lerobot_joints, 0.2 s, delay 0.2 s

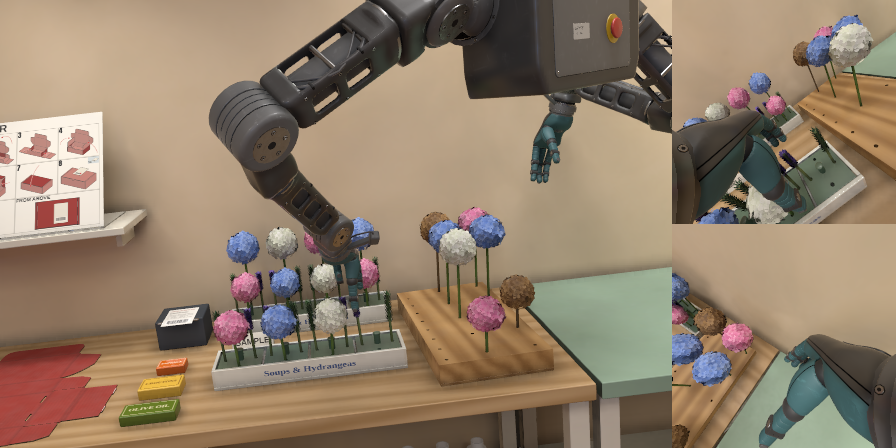R joints -37 20 39 136 49 -96 31, 250 -395 340, -25 49 -83, 77 -43 -48, 96, tips 15 -12 123, 21 106 124, 4 106 125, -13 107 122. L joints 38 61 -93 109 8 -15 50, 367 169 167, 5 -13 -99, -69 72 -13, 83, tips 16 3 125, 24 -96 125, 6 -96 125, -10 -40 66. Torso joints 763. Base. Camera -635 1067 617, 74 -64 -21, -67 -74 -11
{"right_j1.pos": -37.1, "right_j2.pos": 20.3, "right_j3.pos": 39.2, "right_j4.pos": 135.9, "right_j5.pos": 49.4, "right_j6.pos": -95.8, "right_j7.pos": 31.0, "right_grip.pos": 100, "right_thumb_x.pos": 14.9, "right_thumb_y.pos": -12.0, "right_thumb_z.pos": 123.1, "right_index_x.pos": 21.1, "right_index_y.pos": 105.6, "right_index_z.pos": 124.2, "right_middle_x.pos": 3.9, "right_middle_y.pos": 106.3, "right_middle_z.pos": 125.3, "right_ring_x.pos": -12.5, "right_ring_y.pos": 106.7, "right_ring_z.pos": 121.6, "left_j1.pos": 38.0, "left_j2.pos": 61.4, "left_j3.pos": -92.9, "left_j4.pos": 109.0, "left_j5.pos": 7.9, "left_j6.pos": -15.4, "left_j7.pos": 49.6, "left_grip.pos": 87, "left_thumb_x.pos": 15.6, "left_thumb_y.pos": 2.9, "left_thumb_z.pos": 124.7, "left_index_x.pos": 23.7, "left_index_y.pos": -95.6, "left_index_z.pos": 125.5, "left_middle_x.pos": 6.3, "left_middle_y.pos": -95.6, "left_middle_z.pos": 125.1, "left_ring_x.pos": -10.1, "left_ring_y.pos": -40.2, "left_ring_z.pos": 66.1, "t1.pos": 762.9, "forward.pos": 0.0, "left.pos": 0.0, "turn_left.pos": 0.0}

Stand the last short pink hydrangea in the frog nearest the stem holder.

{"right_j1.pos": -37.2, "right_j2.pos": 20.3, "right_j3.pos": 39.2, "right_j4.pos": 135.8, "right_j5.pos": 49.4, "right_j6.pos": -95.7, "right_j7.pos": 31.0, "right_grip.pos": 100, "right_thumb_x.pos": 14.9, "right_thumb_y.pos": -12.0, "right_thumb_z.pos": 123.1, "right_index_x.pos": 21.1, "right_index_y.pos": 105.6, "right_index_z.pos": 124.3, "right_middle_x.pos": 3.9, "right_middle_y.pos": 106.3, "right_middle_z.pos": 125.3, "right_ring_x.pos": -12.6, "right_ring_y.pos": 106.7, "right_ring_z.pos": 121.6, "left_j1.pos": 42.7, "left_j2.pos": 59.7, "left_j3.pos": -102.8, "left_j4.pos": 119.4, "left_j5.pos": 9.3, "left_j6.pos": -22.2, "left_j7.pos": 39.1, "left_grip.pos": 87, "left_thumb_x.pos": 14.6, "left_thumb_y.pos": 1.8, "left_thumb_z.pos": 124.8, "left_index_x.pos": 23.7, "left_index_y.pos": -95.9, "left_index_z.pos": 125.3, "left_middle_x.pos": 6.3, "left_middle_y.pos": -95.5, "left_middle_z.pos": 125.2, "left_ring_x.pos": -10.1, "left_ring_y.pos": -40.2, "left_ring_z.pos": 66.3, "t1.pos": 763.6, "forward.pos": -0.1, "left.pos": -0.1, "turn_left.pos": 0.0}
